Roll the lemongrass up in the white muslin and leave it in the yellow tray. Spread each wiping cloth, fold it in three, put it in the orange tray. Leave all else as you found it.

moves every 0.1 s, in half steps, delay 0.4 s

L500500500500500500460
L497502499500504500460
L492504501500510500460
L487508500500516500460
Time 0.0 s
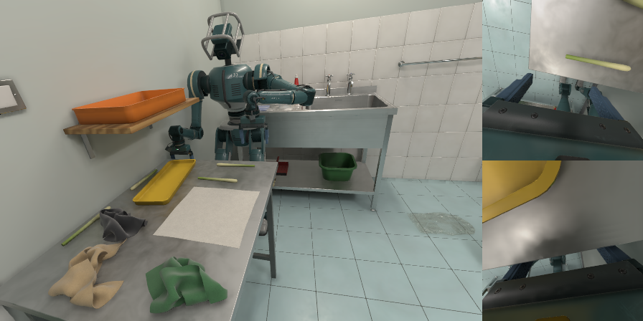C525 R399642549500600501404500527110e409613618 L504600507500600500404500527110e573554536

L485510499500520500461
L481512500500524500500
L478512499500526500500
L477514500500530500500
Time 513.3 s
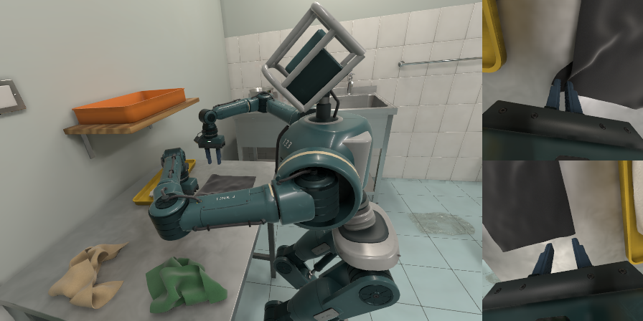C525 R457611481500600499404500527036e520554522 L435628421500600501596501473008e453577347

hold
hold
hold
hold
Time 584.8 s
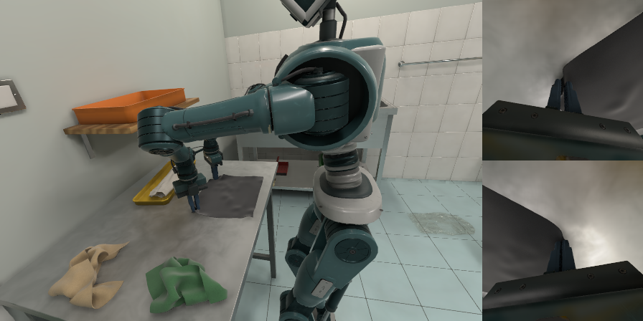C525 R457628476499600500451500587002e514544516 L443628421499600500587501549003e454531359

hold
hold
L499506498500500500500
hold
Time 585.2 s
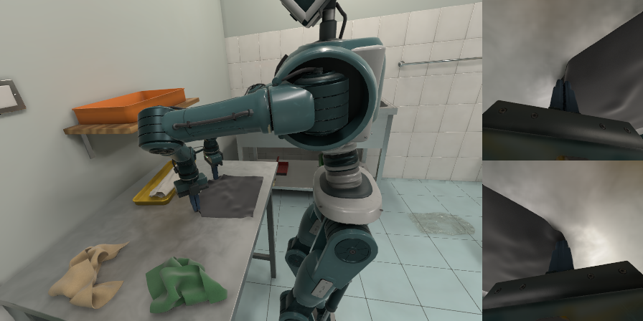C525 R457628475500600500451500587000e514544516 L444628421500600499587500549002e454531359

hold
R503496501500494500532
R503484501500486500500
R501484502500480500500
R501490502500476500500
R501496504500472500500
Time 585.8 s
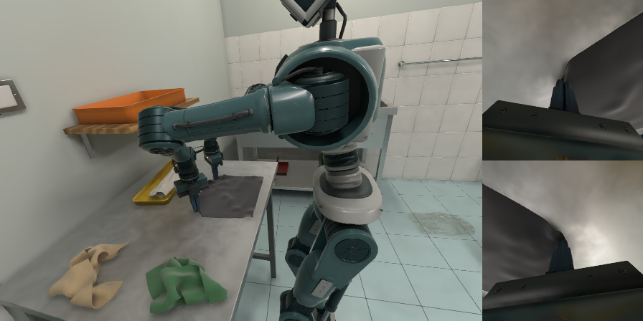C525 R457628475500600500450500587000e514544516 L444628421500600500587500549002e454531359

R501496504500468500500
R502496506500468500500
R502496506500468500500
R502496506500468500500
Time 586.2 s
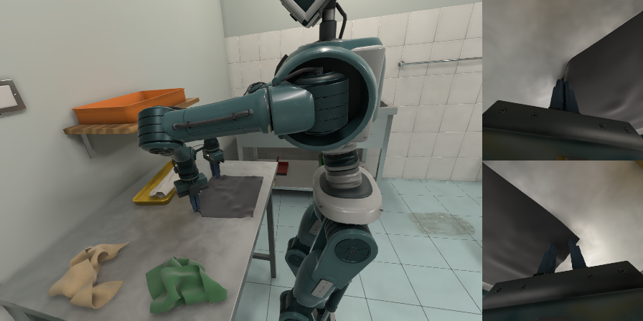C525 R457626476500600500436500577032e514542517 L444628421500600500587500549002e454531359

R501496504500468500500e499486503
R501496504502468499500
R501496502500468500500
R501496504500470500500
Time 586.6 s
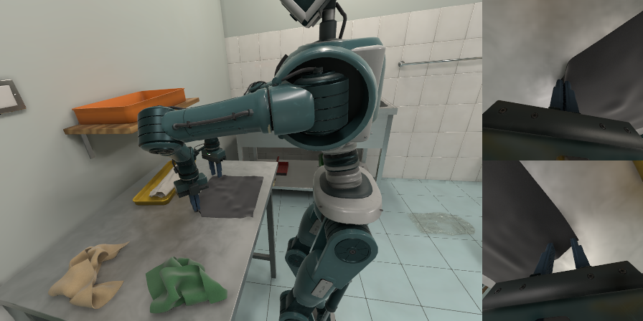C525 R458625477500600500419500559032e515542518 L444628421500600500587500549002e454531359

R499496504500474500500
R501496502500480500500
R501498502500484500500
hold
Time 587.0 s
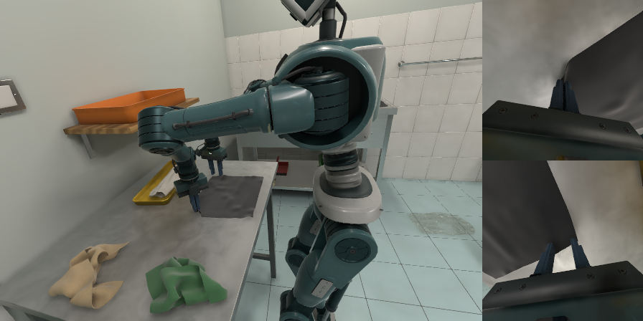C525 R458624478500600500408500538032e515539518 L444628421500600500587500549002e454531359

hold
hold
R499510503
R497518503
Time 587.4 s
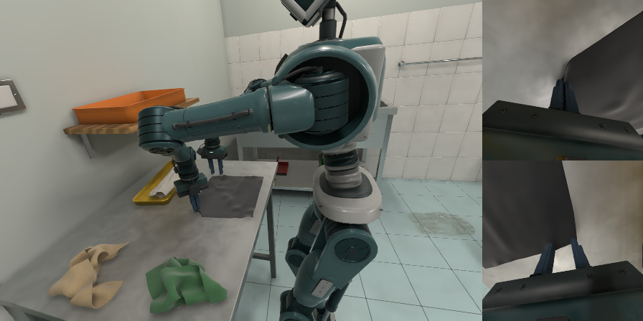C525 R459623478500600500404500527032e515539518 L444628421500600500587500549002e454531359

R497522503
R496518501
R498512501
hold
hold
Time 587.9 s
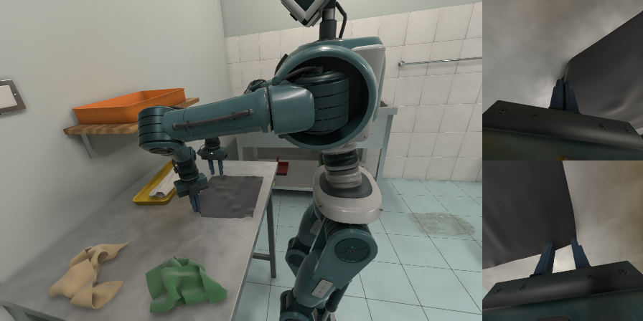C525 R458625479500600500404500527032e515541518 L444628421500600500587500549002e454531359

hold
R500502500
R500504500
R500508500
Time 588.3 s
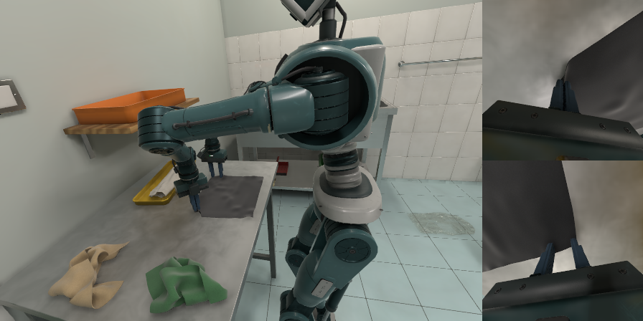C525 R458627479500600500404500527032e515541517 L444628421500600500587500549002e454531359

R498508501
R498508501
R500508500
hold
hold
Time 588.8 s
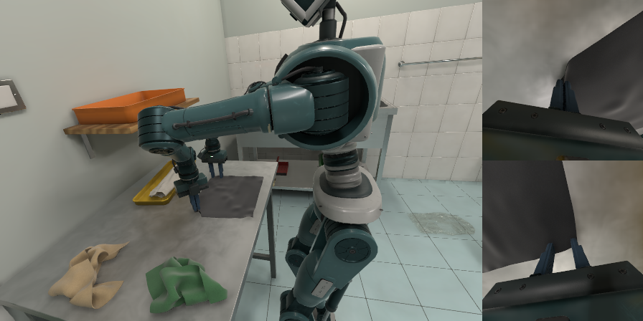C525 R458628479500600500404500527032e515542517 L444628421500600500587500549002e454531359

R503508501500500500492
R504506501
R506506500500500500492
R508508499
R508508499500500500492
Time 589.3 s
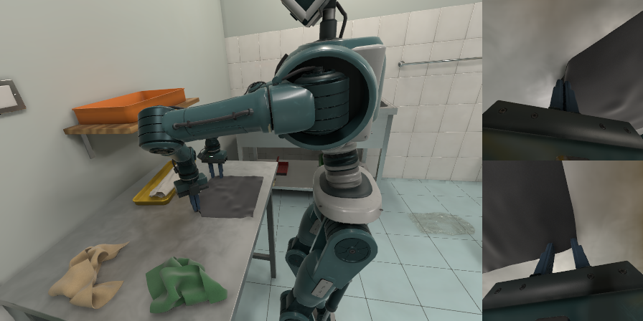C525 R458628478500600500404500527026e515542517 L444628421500600500587500549002e454531359

R510508499
R508506499502500499496
R508508499
R506508500500500500497
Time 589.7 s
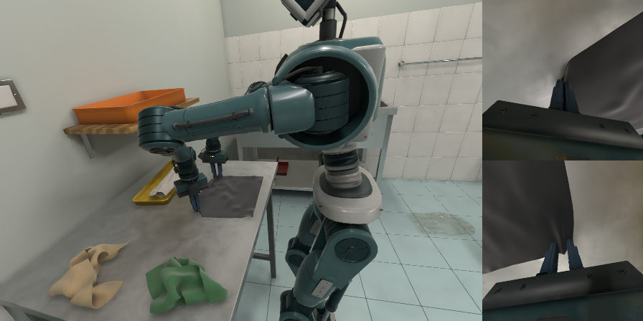C525 R459628478500600500404500527010e515542518 L444628421500600500587500549002e454531359

hold
hold
hold
hold
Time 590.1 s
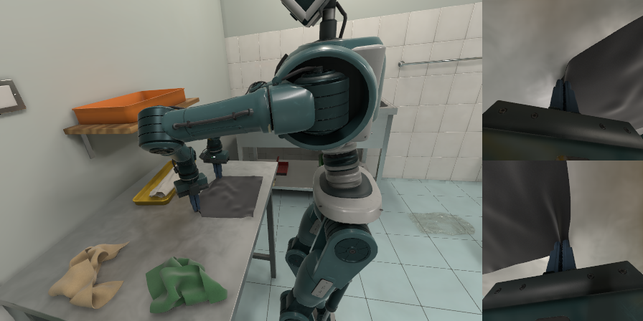C525 R460628478500600500404499527003e516542518 L444628421500600500587500549002e454531359

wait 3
R504502501500500500500 L502502499503504501500
R506498500501500502500 L502498499506510504500
R504492501501500504500 L502492499508514506500
R504486499502500506500 L504488499509516508500
R504484499503500508500 L504486499510518509500
R506484498503500508500 L504484499511520509500
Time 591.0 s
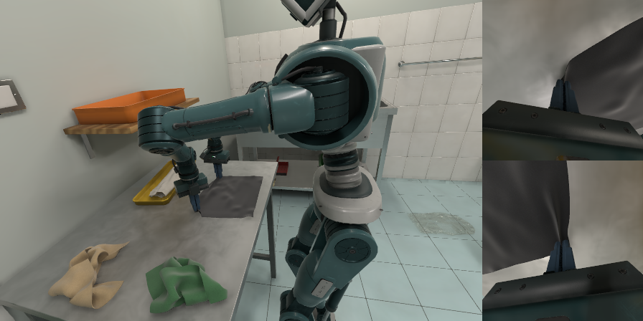C525 R461628478499600500404499527003e517542519 L444628421499600501588501547002e454531358

R509482497503500508500 L506482498511524509500
R511482496503500508500 L509482497511526509500
R516484497503500508500 L513482495512528511500
R516486497503500508500 L515482495512530511500e499478471
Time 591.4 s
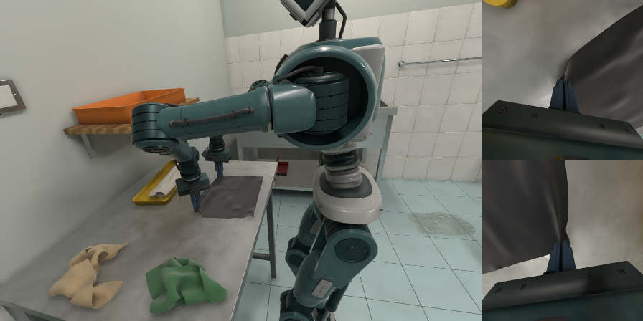C525 R462626478494600502404494527002e519540521 L445625421493599508593503536002e453527353

R518486496503500509500 L519484494510532509500e499482477
R520488495503500509500 L521486493507532508500
R520490495503500509500 L523490492505532509500e499500473
R521494495503500509500 L523490492505532509500e500506470
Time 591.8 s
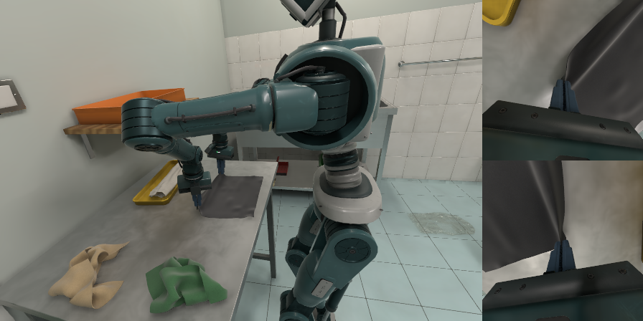C525 R465622477489599503404488527002e522539523 L447621420489597519598508517002e453524347

R521496493503500508500 L525492493503532508500e500502477
R523496494503500508500 L527494493499532509500
R523498494503500509500 L526498491495532510500
R523502494503500509500 L526502491493532511500
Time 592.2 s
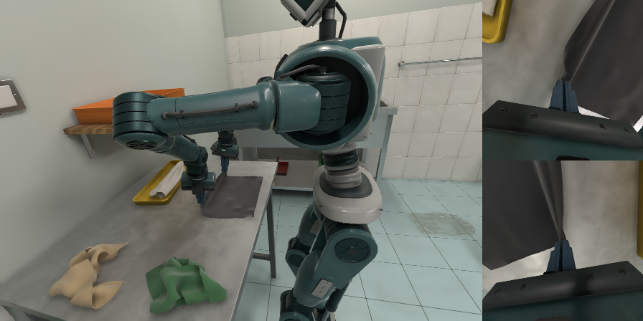C525 R469619476481598505406481526002e526538526 L451618419488595527599515494002e453523341

R521506495503500509500 L526506491491532511500e498504507
R521506495503500509500 L525508492487530513500e502514506
R521508495503500509500 L523510494486528515500
R520510495503500509500 L523510494486528515500
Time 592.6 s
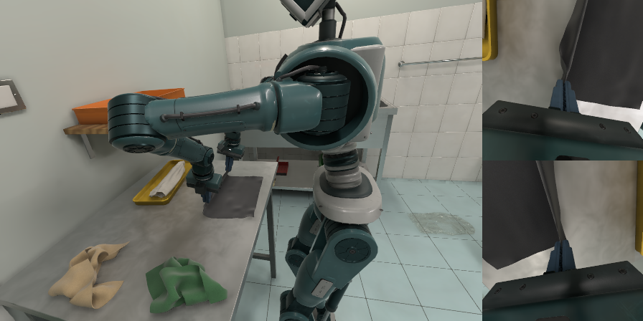C525 R474618474475597507407474526002e530539527 L457617417488595529593521471002e453521340

R518512496503500509500 L517512494484526516500
R517514494503500509500 L515514495484524516500
R513514495503500509500e507508502 L513516495485522518500e500514532
R511514496503500508500 L511516496485520518500e501528523
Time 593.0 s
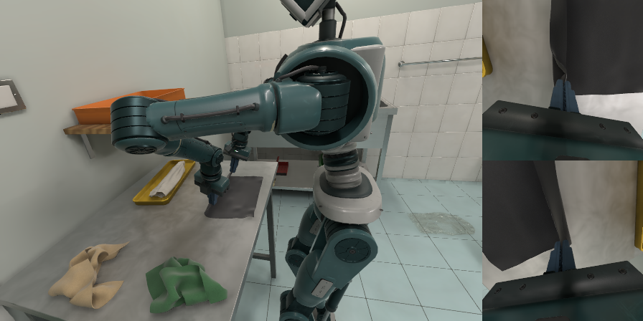C525 R478620473468594509409467525002e533541528 L462619416484596524582526449002e453523344

R508514497503500508500 L506514498487518517500
R506514498503500508500 L504514499488516515500
R504512501502500506500 L502512499490514514500e503510528
R503510501502500506500 L502510499491512511500e504518518
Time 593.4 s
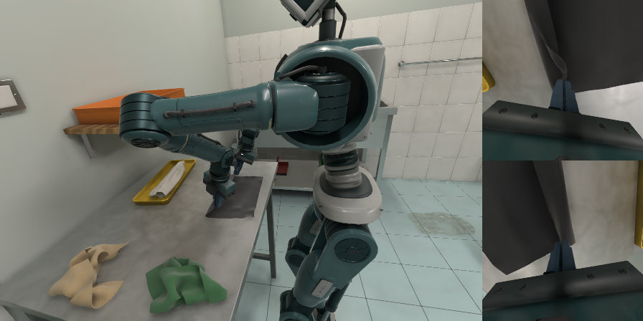C525 R481623472462592511412460525002e535543528 L466622415476596517568529433002e453526350

R502508499 L504508499491510510500e503522509
R500506500501500504500 L502506499494508508500e502516506
R500504500 L502504499498506505500
hold
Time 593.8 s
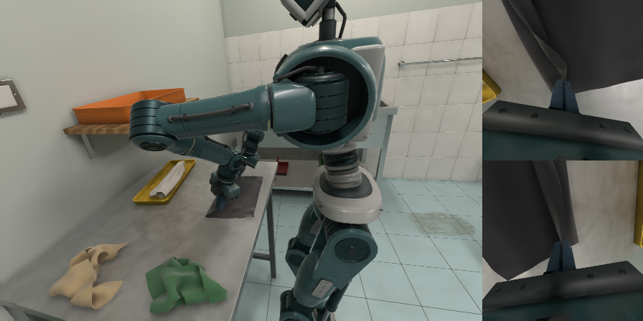C525 R482625472457590512414456524002e536545528 L466624414467594512556529423002e453529356

R500500500
hold
hold
hold
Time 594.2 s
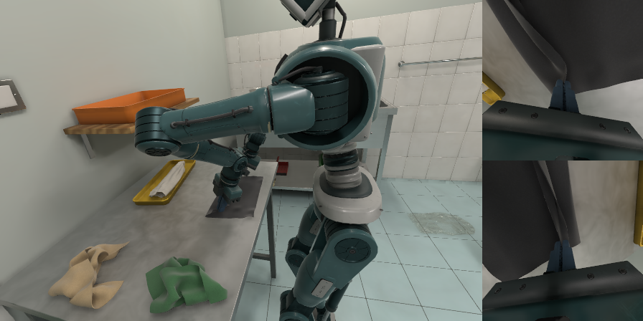C525 R483626472455589512415454524002e536546527 L467625414464593510551529419002e453531357

R508494497500500500530 L506494494499498498530
R513490495499500498500 L511488488501496497500
R512488498498500494500 L509488489502490493500
R508490497497500491500 L504490494502484489500
R504490499497500486500 L503490497503478484500
R504488499496500482500 L502490495502476482500
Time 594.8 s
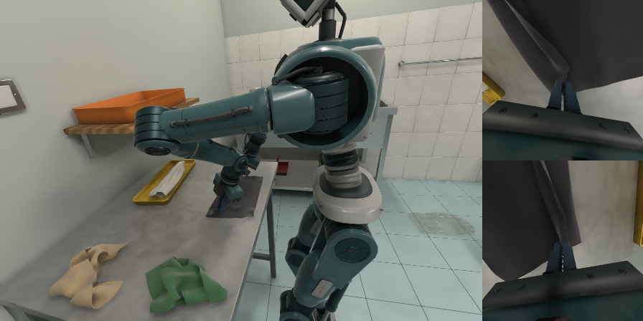C525 R484625471456589512414454524013e536546528 L468624413464593510552529420015e453530356

R504488499494500481500 L502490495504476482500
R502488499494500481500 L501488497505476484500
R501488497494500483500 L503488497505476484500
R503488497494500483500 L503488497503474484500
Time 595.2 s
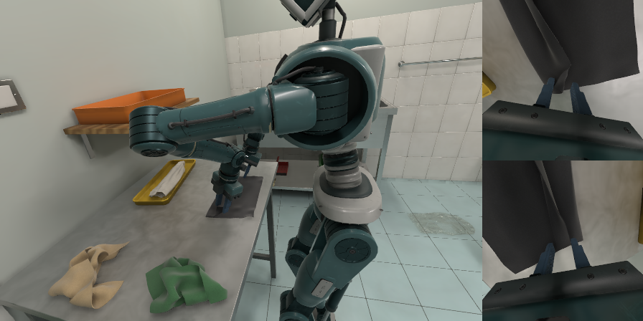C525 R485623471465593510410463525032e535543528 L469622412473596507566524429032e453529351

R504488499496502482500 L503490497501474483500
R504488499495502480500 L503490497501474483500
R503488501494500481500 L503492497499474485500
R504490501494500483500 L502492495495474487500
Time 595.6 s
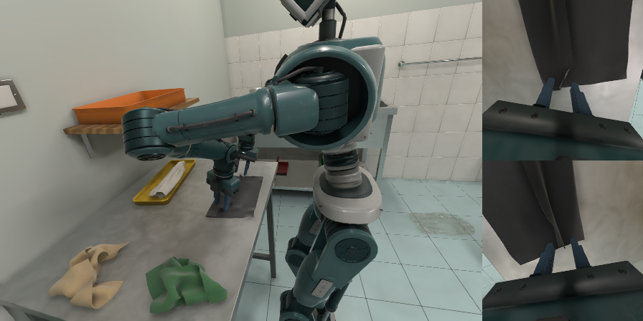C525 R486621471477597506406477526032e534540528 L469619411484598507581517444032e453529346

R504490501495500485500e489486498 L503492497494476489500
R502492499495500487500 L501492497495480491500
R502494499496500489500 L501494497497484492500
R502494499497500492500 L499496498497488492500
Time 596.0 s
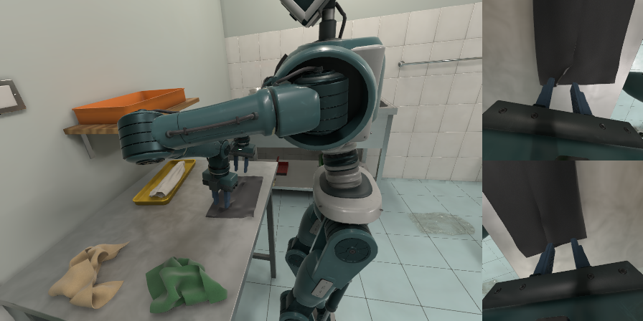C525 R487618471491600503404491527032e532538528 L470617410494600503592507460032e453530344

R503496501499500496500 L499498498499494496500
hold
hold
hold
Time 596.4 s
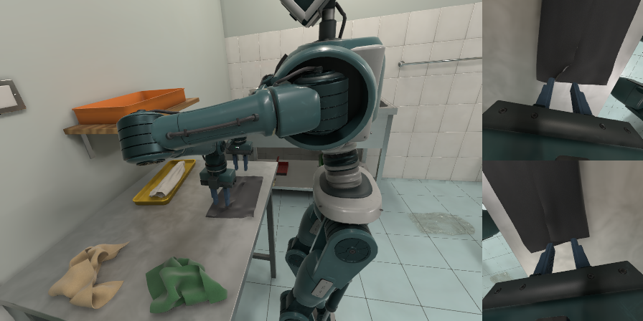C525 R487617471499600500404499527032e530536528 L470616410500600500596500472032e453530343

L495502504
L488504508
L484504510
L480504511
L475506515
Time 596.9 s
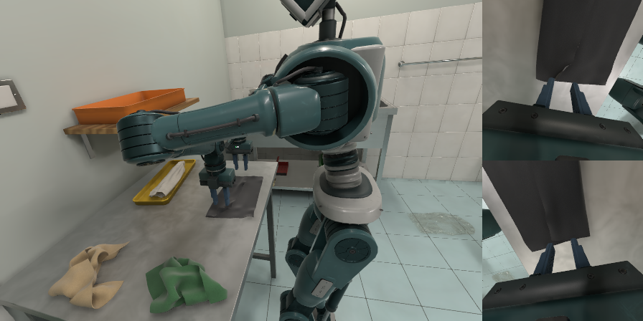C525 R488616471500600500404500527032e530536528 L470616410500600500596500473032e453530343

L472508518
L472508518
L472508516
L477512512
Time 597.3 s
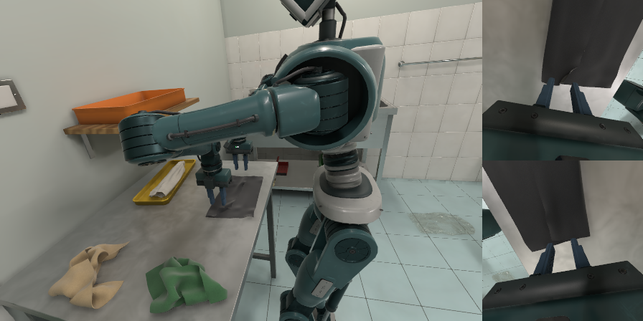C525 R488616471500600500404500528032e530536528 L465617412500600500596500473032e453531345

L482518508e501504515
L492522503
L503520497
L515514489
